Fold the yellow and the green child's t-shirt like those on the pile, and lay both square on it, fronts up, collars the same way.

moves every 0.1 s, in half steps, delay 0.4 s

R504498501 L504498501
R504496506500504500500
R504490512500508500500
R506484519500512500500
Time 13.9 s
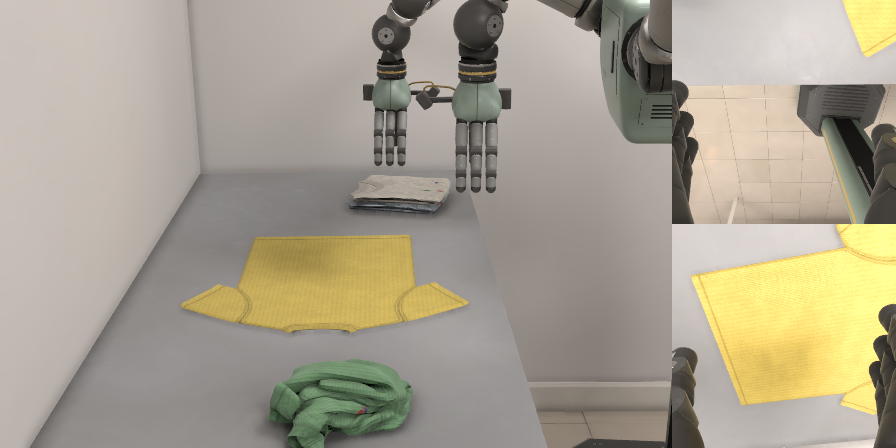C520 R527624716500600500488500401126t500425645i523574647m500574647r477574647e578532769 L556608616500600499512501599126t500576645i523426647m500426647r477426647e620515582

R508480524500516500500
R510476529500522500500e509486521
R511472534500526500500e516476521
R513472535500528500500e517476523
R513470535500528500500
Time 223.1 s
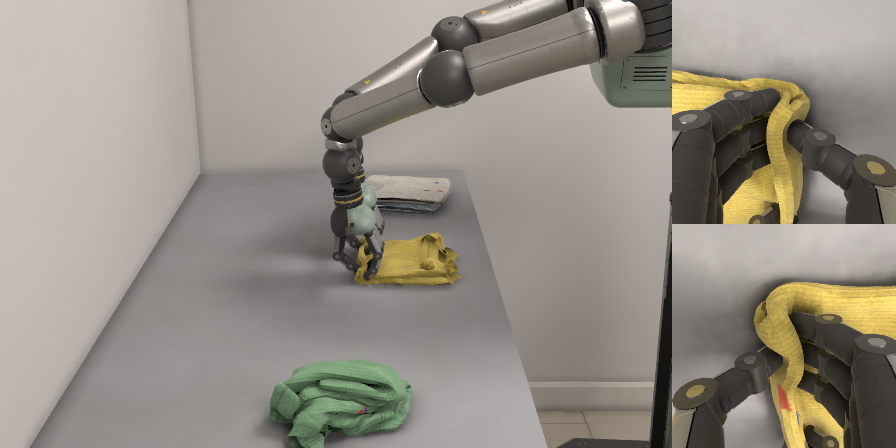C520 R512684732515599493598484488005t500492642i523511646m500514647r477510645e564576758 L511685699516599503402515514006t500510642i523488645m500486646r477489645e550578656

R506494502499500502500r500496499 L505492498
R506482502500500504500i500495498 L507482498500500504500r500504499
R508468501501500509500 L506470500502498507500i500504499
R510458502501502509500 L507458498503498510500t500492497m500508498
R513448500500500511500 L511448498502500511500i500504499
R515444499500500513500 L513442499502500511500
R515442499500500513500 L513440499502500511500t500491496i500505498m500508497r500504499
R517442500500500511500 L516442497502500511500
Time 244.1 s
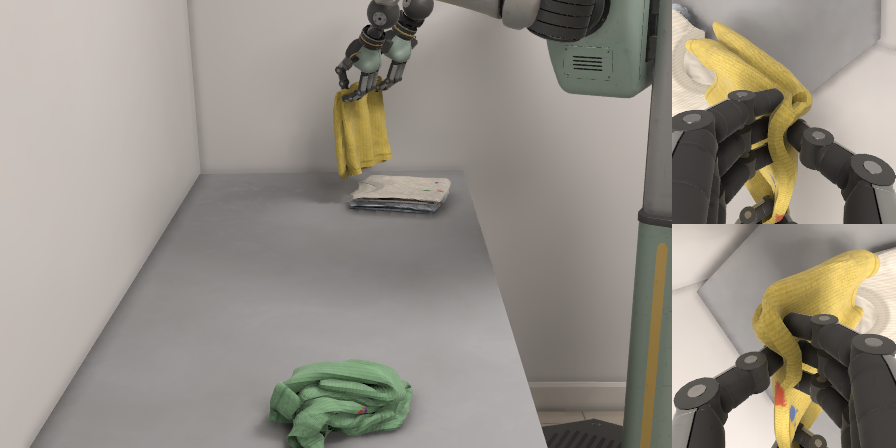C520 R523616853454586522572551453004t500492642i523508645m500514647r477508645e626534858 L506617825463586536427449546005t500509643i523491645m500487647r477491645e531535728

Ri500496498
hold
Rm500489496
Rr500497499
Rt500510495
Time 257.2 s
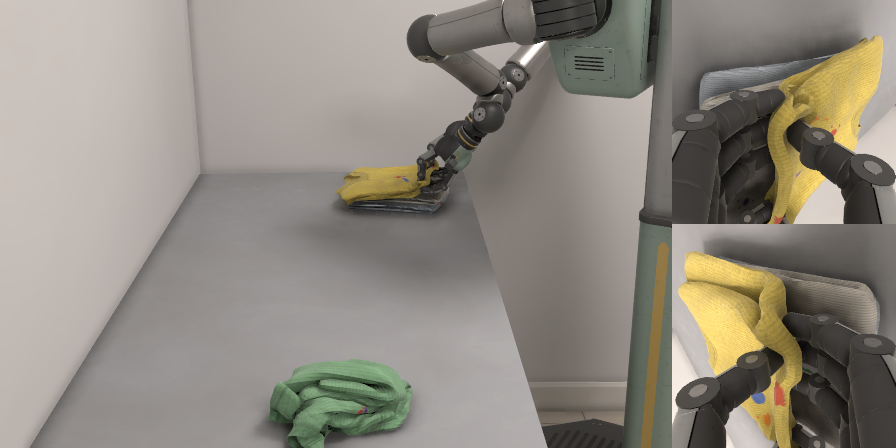C520 R561671837434575511573566482004t500492643i523508645m500514647r477506644e658571869 L552671804438574525427434518005t500509643i523492645m500487647r477491645e551575750

R510502495 L513502494e511502506
hold
hold
hold
R503498497t500510496i500496499
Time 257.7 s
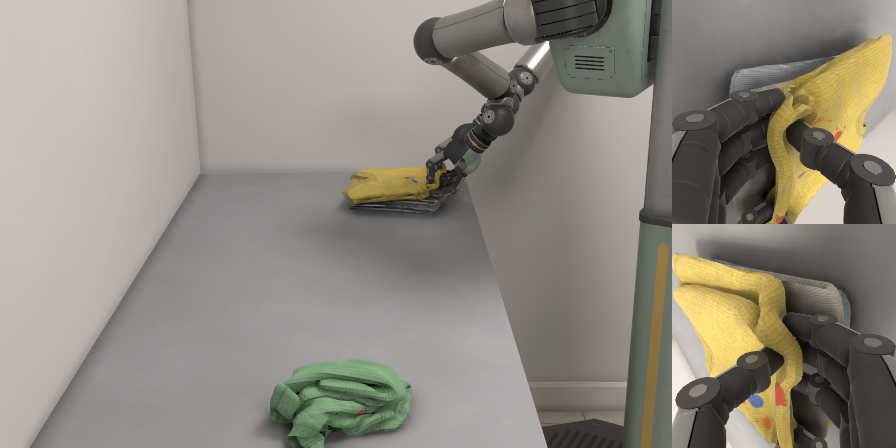C520 R565673836434575511573566482004t500492643i523508645m500514647r477506644e661572869 L558673803438574525427433518005t500509643i523492645m500487647r477491645e555576752

R506498496t500509496m500490497r500499500 L501500498
Rt500506497i500498499m500492497r500501500 L501498498t500493497i500502499m500508497r500503499
R503496497t500499500i500502500m500495498r500503501 Lt500501500i500498500m500503499r500498500
Rt500492502i500507501m500500499r500508502 L501496498t500507502i500494501m500499500r500494501
R501494498t500494501i500504501m500498499r500505501 L501496496t500506502r500496501
Rt500491501i500506501m500502499r500507501 L501494496t500509502i500492501m500496500r500493501
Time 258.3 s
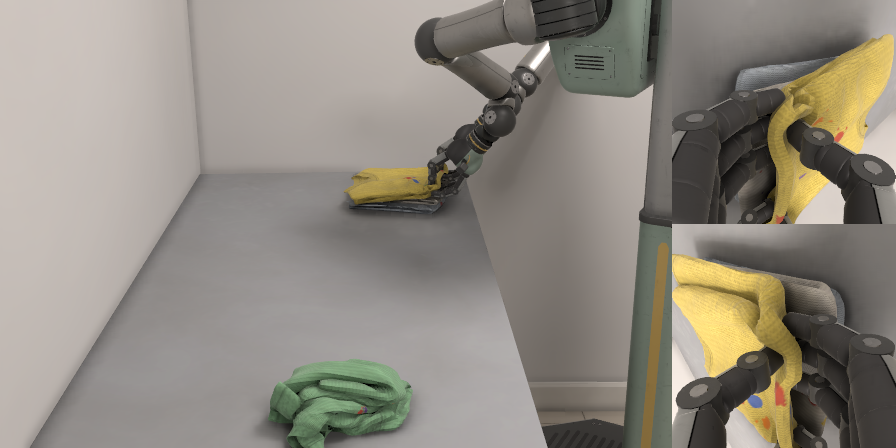C520 R566673835434575511573566482005t500492643i523508645m500514647r477506645e661572869 L558673803438574525427434518005t500509643i523492645m500487647r477491645e555576752

R501496498t500494501i500502501m500501500r500502501 Lt500505501i500497500m500498499r500498500
R501496496t500495500i500505500m500504500r500505500 L501496498t500505500i500496500m500496499r500496500
Rt500499500i500502500m500502500r500502500 L503496499t500501500i500499500m500499500r500499500e504492506
R501496498t500496500i500505500m500505500r500505500 Lt500503499i500496500m500496500r500496500
R501496498t500499500i500502500m500502500r500502500 L501496496t500501500i500498500m500498500r500498500
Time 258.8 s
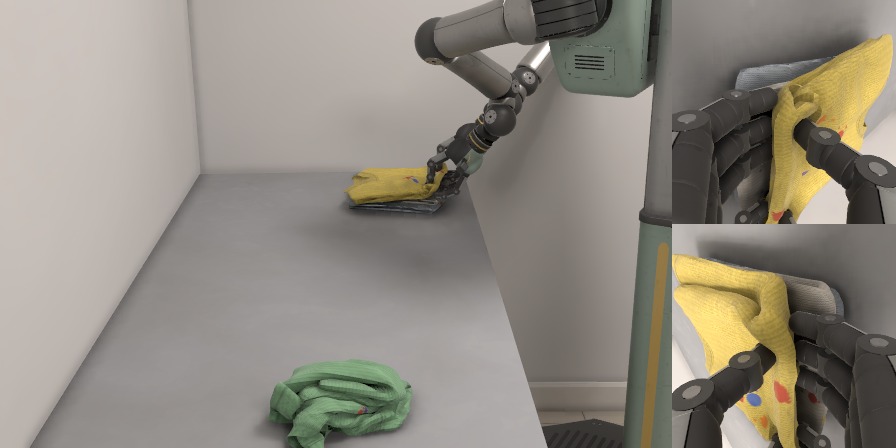C520 R566672835434575511573566482013t500484645i523514646m500514646r477514646e662571869 L558672803438574525427434518015t500517645i523484646m500484647r477484647e555576752

R501496498t500496500i500504500m500504500r500505500 Lt500505500i500495500m500495500r500495500
R501496496t500493500i500507500m500506500r500507500 Lt500506500i500494500m500494500r500494500
Rt500494500i500506500m500506500r500506500 L501496498
hold
R501498498
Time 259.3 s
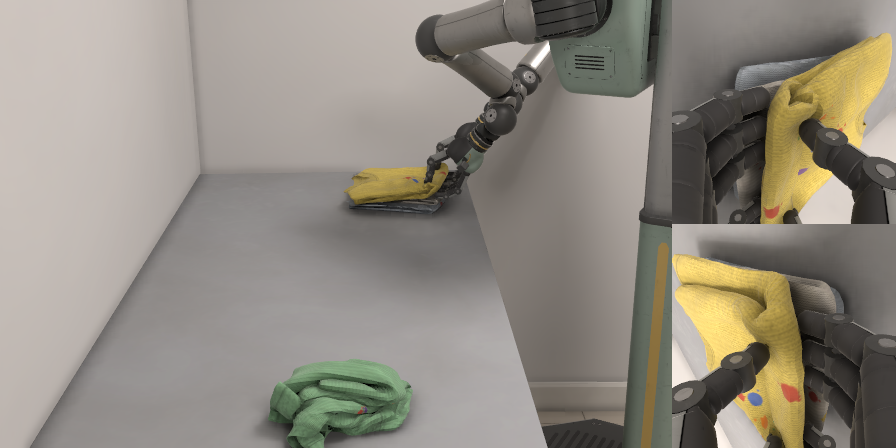C520 R566672835434575511573566482022t500480645i523519647m500519647r477519647e662571869 L558672803438574525427434518023t500521645i523481646m500480646r477481647e555575752

Rt500499500i500501500 L503498497t500502500i500499500m500499500r500499500
R508492496t500499500m500501500r500501500 L508494495r500499500e504488508
R517488494500498496500t500498500i500501500m500501500 L515488493500500496500i500499500m500499500r500498500e505478510
R522484491498498493500i500501500m500501500r500501500 L522484493498502493500t500501500e502478507
R524482492498500493500i500501500m500501500r500501500 L526482493498502493500t500501500i500498500m500498500e502476507
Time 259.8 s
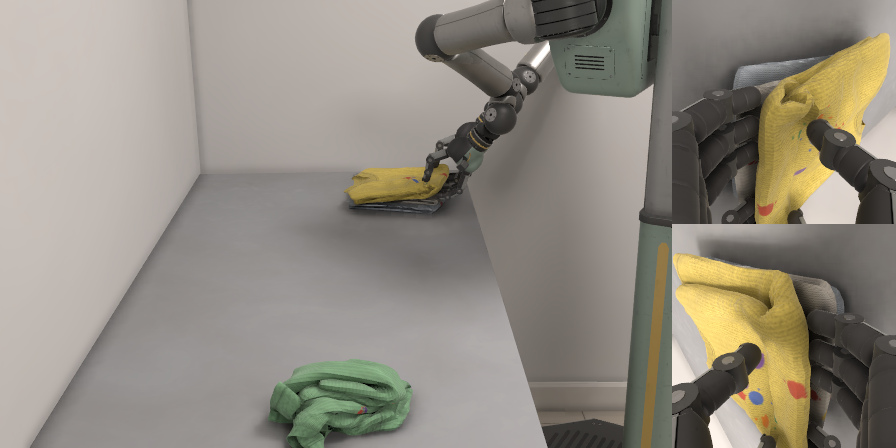C520 R566671835434575511573566482034t500474645i523525647m500525647r477525647e662571869 L558671803438574525427434517034t500526645i523475646m500475646r477475647e555575752

R524482492498500493500t500499500i500501500m500501500r500501500 L527484491498500493500t500501500r500499500e505480508
R524482494498500493500t500499500i500501500m500501500r500501500 L524484492498500493500t500502500r500499500e504478508
R522484493498500493500t500499500i500502500m500501500r500501500 L520484492498500493500e502480505
R517486494498500493500m500501500r500501500 L518484492t500502500i500499500m500499500r500498500e500482504
R508484495500500494500t500498500i500502500m500502500r500502500 L509484493500500496500t500502500i500498500m500498500e496480500
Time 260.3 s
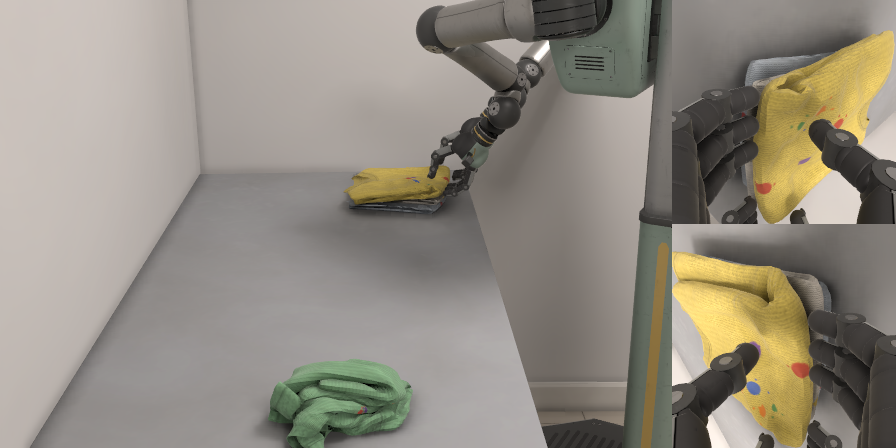C520 R571668834438578509576563482037t500472645i523526647m500526647r477526647e667567870 L563668802442577525424437519037t500528645i523473646m500473647r477473647e556568755

R499482497500500494500t500499500i500501500m500501500r500501500 L500482494498500493500e485472494
R493476497499500491500t500496500i500503500m500504500r500504500 L490476492497500490500t500503500i500497500m500497500r500497500e482458491
R490472498498500489500t500499500i500501500m500501500r500501500 L487472489496500488500t500502500i500498500m500499500r500498500e479446488
R487466501499500487500t500496500i500504500m500504500r500504500 L481466487497500486500t500505500i500496500m500496500r500495500e467448475
R484464503497500484500t500499500i500501500m500501500r500501500 L480462486495500485500t500502500i500499500m500499500r500499500
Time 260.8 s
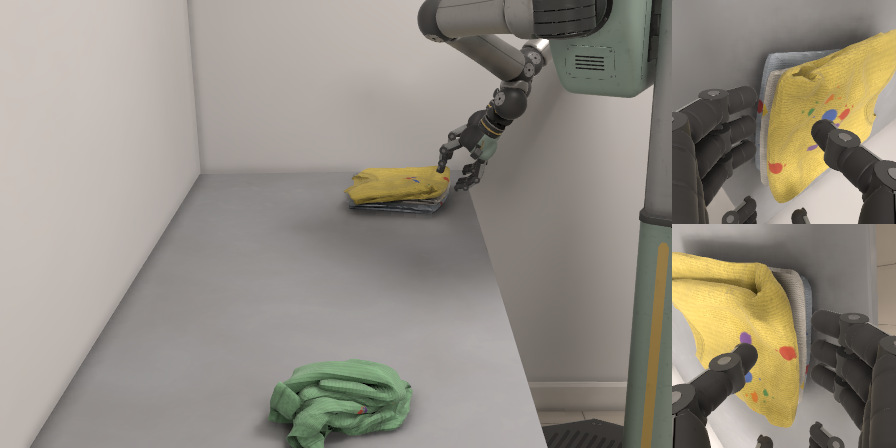C520 R576664833443582508579558481040t500471645i523528647m500528647r477528647e668564870 L567664800446581524421442519041t500530645i523472647m500471647r477471647e555562755

R482464504498500482500t500496500i500504500m500504500r500504500 L474464484495500485500t500504500i500496500m500496500r500496500e458458463
R479464505500500483500t500499500i500501500m500501500r500501500 L472468483495498485500t500501500i500498500m500498500r500499500e465450463
R475464504499500485500t500495500i500504500m500504500r500504500 L470470483496500483500t500505500i500495500m500495500r500495500e462458458
R474466505497502484500t500498500i500501500m500501500r500501500 L470472483496500483500t500502500i500499500m500498500r500499500e459468450
R474470505498502482500t500495500i500504500m500504500r500504500 L466474481495500485500t500505500i500496500m500496500r500496500
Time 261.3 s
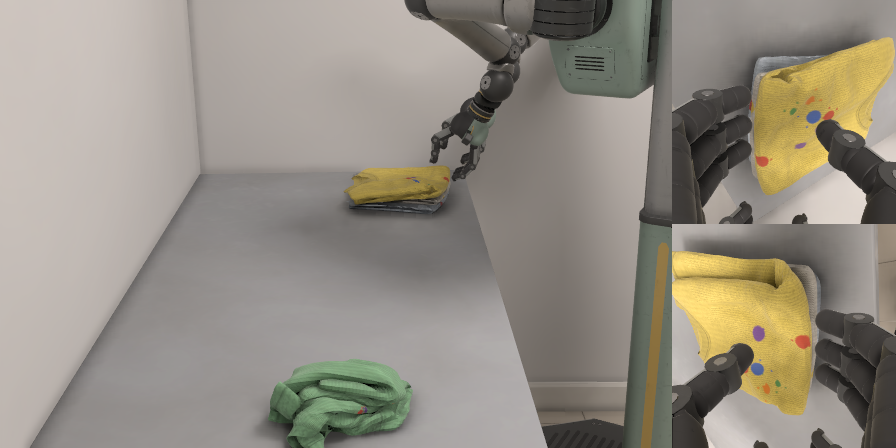C520 R572656834452588506586548480046t500468645i523531647m500531647r477531647e659556871 L563656798456588520415452522048t500534645i523468647m500468647r477468647e546549748

R470470506498500482500t500499500i500501500m500501500r500501500 L465476480495500485500t500502500i500499500m500499500r500499500
R470470506499500485500t500496500i500504500m500504500r500504500 L464478482497500484500t500505500i500495500m500496500r500495500
R470472506499500485500t500499500i500501500m500501500r500501500 L462480482497500484500t500501500i500498500m500498500r500498500
R468474505497500484500t500495500i500504500m500505500r500505500 L463482480495500485500t500504500i500496500m500495500r500495500
R467474507497500484500t500498500i500501500m500501500r500501500 L463484480495498485500t500502500i500499500m500498500r500499500
